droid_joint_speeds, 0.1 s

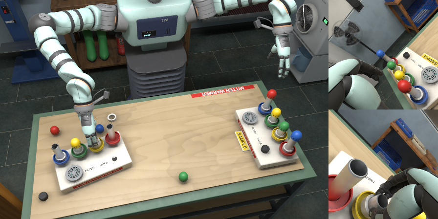R joints 120 77 -114 92 99 -53 64, 635 -327 962, -1 0 -100, 100 -8 -1, 19, tips 13 24 104, 20 56 105, 5 55 105. L joints 118 95 -83 99 -111 85 -173, 553 361 1112, 0 0 -100, -100 0 0, 81, tips 13 10 103, 18 -89 104, 3 -90 105. Torso joints 172. Base. Camera 1205 -187 1806, -61 12 -79, 20 98 0

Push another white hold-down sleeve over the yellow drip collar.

[-0.04, -0.01, -0.01, 0.02, -0.08, 0.05, 0.05, 0.98, 0.006, 0.027, -0.016, -0.001, -0.021, -0.006, 0.000, -0.018, -0.007, 0.00, 0.00, 0.00, 0.00, 0.00, 0.00, 0.00, 0.00, 0.000, 0.000, 0.000, 0.000, 0.000, 0.000, 0.000, 0.000, 0.000, 0.000, 0.000, 0.000, 0.00]
